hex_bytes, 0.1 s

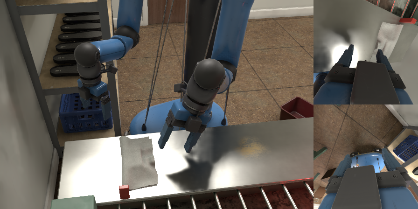R -215 703 806, 0 100 0, -80 0 60, 94. L 50 620 563, -35 92 -20, -91 -38 -15, 70. Camera 1428, 0 64 76, 100 0 0

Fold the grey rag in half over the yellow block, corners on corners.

8008008008008008000008177DF76A7728947E4405
